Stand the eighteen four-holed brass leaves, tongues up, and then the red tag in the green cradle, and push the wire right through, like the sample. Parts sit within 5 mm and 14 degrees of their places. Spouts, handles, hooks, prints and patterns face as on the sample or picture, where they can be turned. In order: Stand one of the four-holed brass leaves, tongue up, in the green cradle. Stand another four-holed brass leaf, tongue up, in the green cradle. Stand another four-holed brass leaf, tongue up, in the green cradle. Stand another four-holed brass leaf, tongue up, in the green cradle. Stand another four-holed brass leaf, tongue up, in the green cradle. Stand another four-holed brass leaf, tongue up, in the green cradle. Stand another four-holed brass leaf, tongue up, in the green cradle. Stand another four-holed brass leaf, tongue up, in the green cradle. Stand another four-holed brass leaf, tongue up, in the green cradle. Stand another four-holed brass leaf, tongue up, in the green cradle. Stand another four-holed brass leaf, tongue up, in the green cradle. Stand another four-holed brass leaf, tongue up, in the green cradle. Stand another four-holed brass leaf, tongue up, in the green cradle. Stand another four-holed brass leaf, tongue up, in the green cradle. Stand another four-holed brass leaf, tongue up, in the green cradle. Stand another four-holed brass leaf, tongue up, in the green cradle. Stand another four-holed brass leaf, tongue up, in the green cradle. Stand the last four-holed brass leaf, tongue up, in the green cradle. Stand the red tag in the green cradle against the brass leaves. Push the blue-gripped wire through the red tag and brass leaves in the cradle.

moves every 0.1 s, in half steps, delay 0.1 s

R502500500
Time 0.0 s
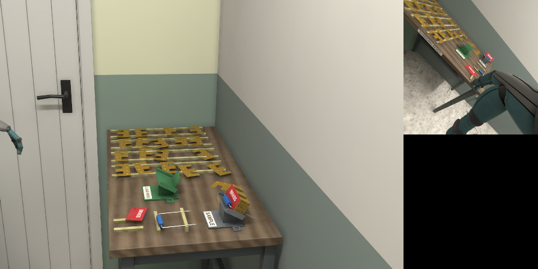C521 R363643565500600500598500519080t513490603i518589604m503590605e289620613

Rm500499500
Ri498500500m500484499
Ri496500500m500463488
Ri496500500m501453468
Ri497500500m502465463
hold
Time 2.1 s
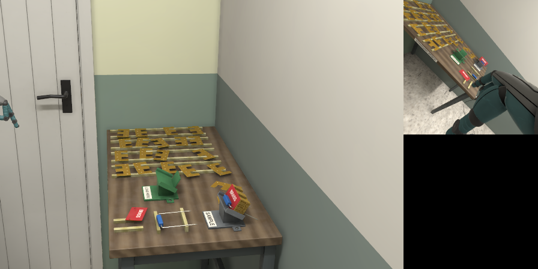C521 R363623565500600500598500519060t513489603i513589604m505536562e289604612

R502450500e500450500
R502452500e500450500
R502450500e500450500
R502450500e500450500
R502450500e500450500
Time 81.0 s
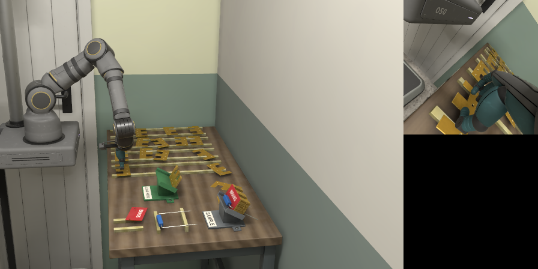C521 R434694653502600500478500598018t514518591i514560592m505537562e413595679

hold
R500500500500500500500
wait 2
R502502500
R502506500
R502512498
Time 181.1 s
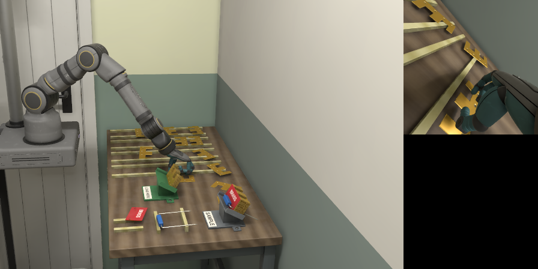C521 R488697644499600497599502516017t514518590i514560591m505536562e412594656

R498514498
R501514496
R500510498
R500506498
R500502500500502500500
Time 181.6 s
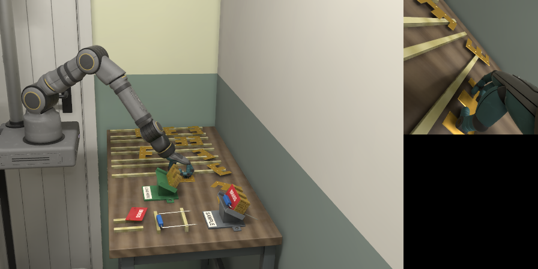C521 R488700643499600497599501516017t514518590i514560591m505536562e412595654

R500502500
hold
hold
Rt500503500i500498501
Rt500505500i500496501
Ri500496501
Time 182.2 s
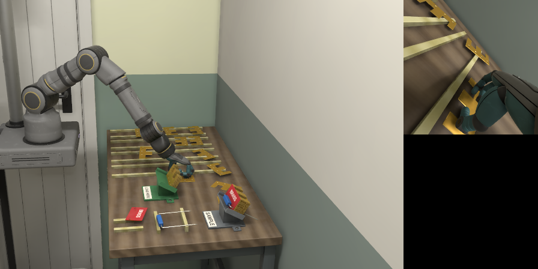C521 R488700643500600497599501515017t514519590i514560591m505536562e412595654

Ri501495500
Rt501502500i501495500
Ri501495500
Rt501500500i500499500
Rt500500499i500499499
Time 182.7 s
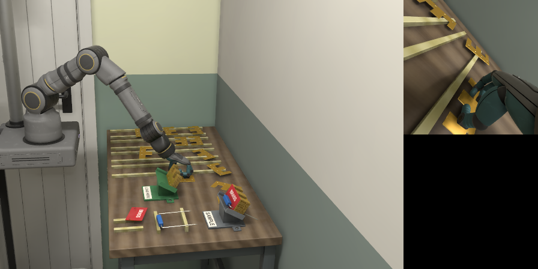C521 R488700643500600497599501515010t515523591i515554591m505536562e412595654

Rt500503498i500497498m500500498
Rt500505498i501495498m500500497
hold
Rt500506498i501494498m500500497
R500498500
R500496500m500500497
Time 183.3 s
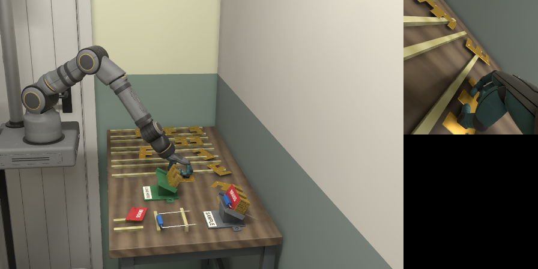C521 R488700643500600497599501515009t515523590i515554591m505536559e412595654

R500492500
R500484498
R500478498m500500498
R500476500
R500476502
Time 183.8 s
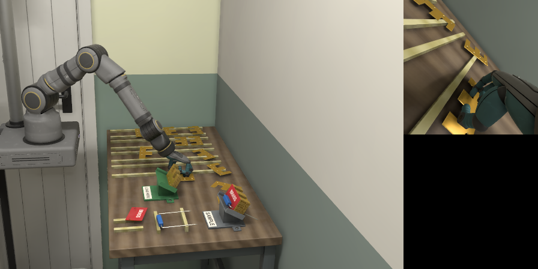C521 R488698643500600497599501515009t515523591i515554591m505536555e411594655

R500478500m500501498
R500484500
R500492500
R500496500
hold
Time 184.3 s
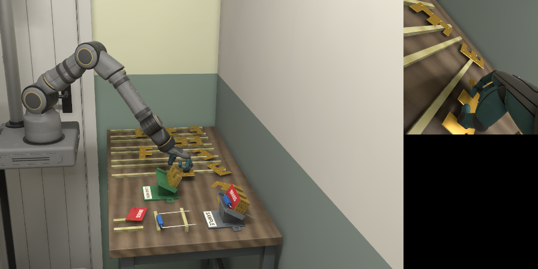C521 R488694643499600497599501515010t515523591i515554591m505537553e410592657

hold
R500496498
R502492498500502498500
R503480496501506494500
R505470493502510490500
R506454489503514486500
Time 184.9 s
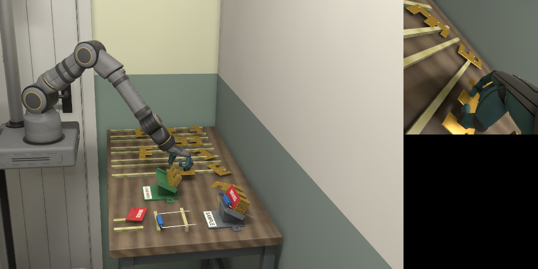C521 R489692643501600498599499513010t515523591i515554591m505537553e410591657

R508444487505518483500
R507440485506520481500
R507440485508520481500
R507440485508520481500
R508442487508520481500
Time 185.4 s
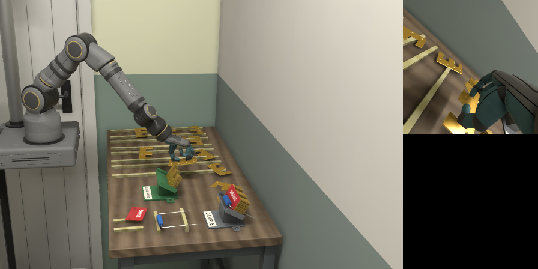C521 R491680640515599501599485499010t515523591i515554591m505537553e403585654

R506446487508520479500
R507452485510522479500
R505458483512522480500
R506464481512524478500
R504472480515526476500
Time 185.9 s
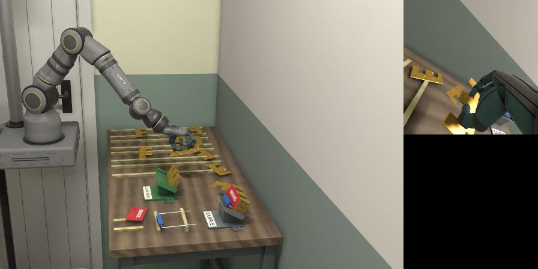C521 R492669637530595504594471481010t515523591i515554591m505537553e399581659

R504474478517528475500
R501478474521532473500
R500480469525536472500
R496484467530538471500
R492486466532540471500
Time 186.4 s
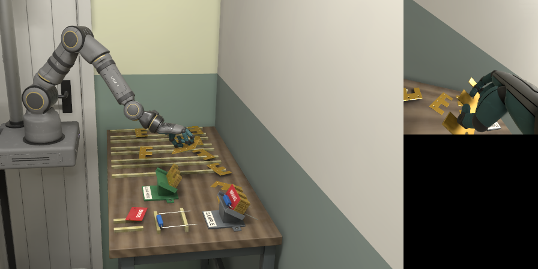C521 R493663632550586509579459455010t515523591i515554591m505537553e398580663

R490488466536540472500
R488494467539540475500
R486498467541538477500
R484504467542538479500
R482510466544536482500
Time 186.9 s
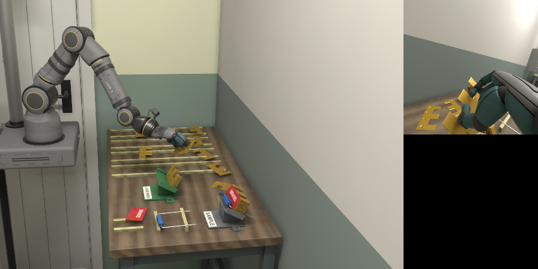C521 R491661625569571513552463423010t515523591i515554591m505537553e399580662

R481516468546536484500
R479530472547534488500
R478540474545532490500
R483544481538526493500
R487540483530520493500
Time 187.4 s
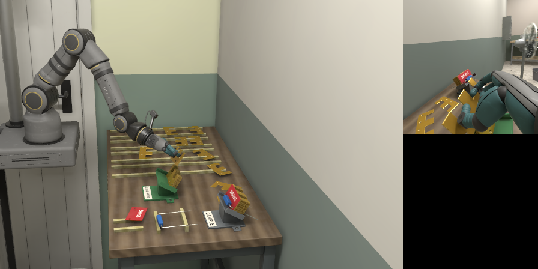C521 R487666618580557516526490404010t515523591i515554591m505537553e400582659

R492530490519512497500
R495516495511506498500
hold
R500502500502500500500
hold
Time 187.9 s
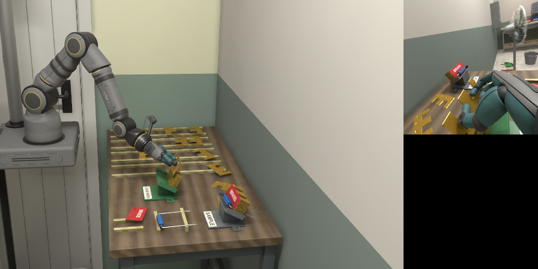C521 R486671616583553517519501402010t514523591i515554591m505537553e402584657

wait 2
R498504500500500502500
R496512499
R494522499501500504500
R492532497501500504500
R491536496
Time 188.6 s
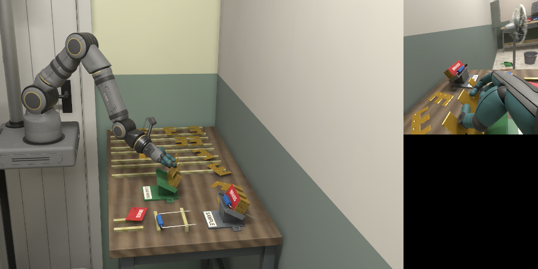C521 R485673616582555517519501402010t514523591i515554591m505537553e403585657

R489538496
R490532498
R492524499
R496516499
R498508500t500505498i501495499
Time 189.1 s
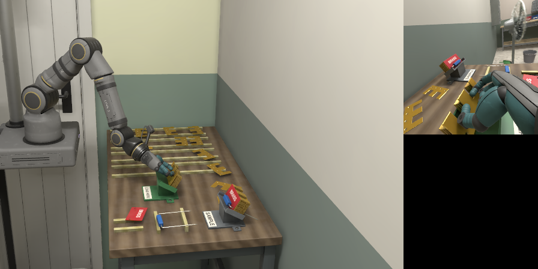C521 R483681616581556517519502402010t514523591i515554591m505537553e407588655

Rt500502499i500498499
R500500500t500499500i500501500
Rt500498500i500502500
Rt500497500i500503500
Rt499496500i499506500m500499504
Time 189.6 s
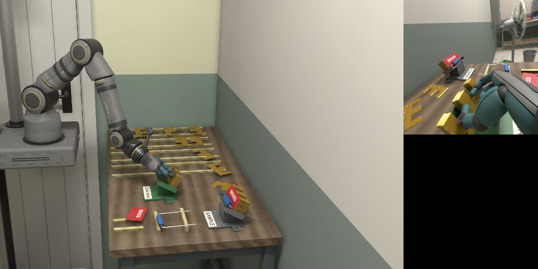C521 R483682616581556517519502402011t514522591i515555591m505537553e407589655

Rm500499506
Rt500498500m500499506
Rm500500505
Rm500500504
hold
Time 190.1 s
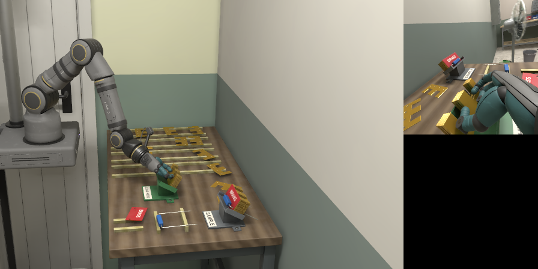C521 R483682616581556517519502402017t514518591i514561591m505536560e407589655

R500500500
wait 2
R494494499t499495500i499505500
R488488498t499490501i499510501
R480478498500500502500
R477472502498498502500t499494501
R480466519491494504500
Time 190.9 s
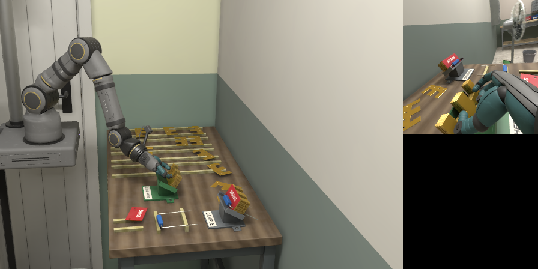C521 R481680615581556517519502402030t513510592i513569592m505536562e405587655

R486462542484490509500
R495462580473482515500
R501470614464474520500
R504488643457466523500
R503506659455462526500
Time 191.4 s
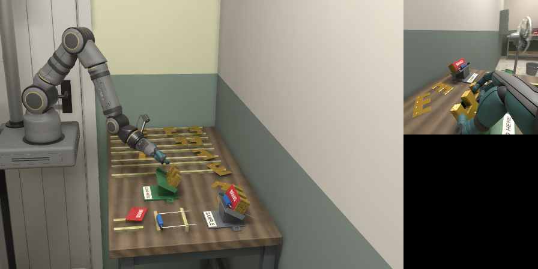C521 R478673627575565516529490405033t512508592i513571592m505536562e398580663

R496520664456458527500
R492526665458456527500
R484528666460456527500
R480528665465456526500
R472528664467454526500
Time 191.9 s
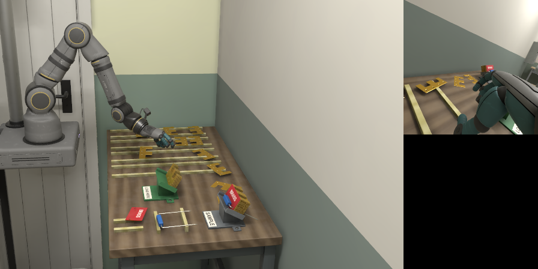C521 R476677663556582512560470426033t512508592i513571592m505536562e396579678

R466528661471454527500
R459528659473454527500
R455528658477452528500
R447528657479452527500
R441528654481452527500
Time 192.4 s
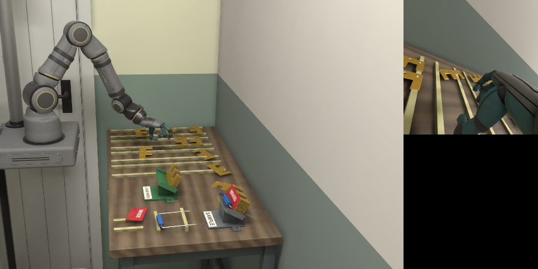C521 R468684699534594507587471459033t512508592i513571592m505536562e391580690

R436526651483452527500
R430526648485452528500
R427526641489452528500
R425526631491456527500
R433522608494462523500
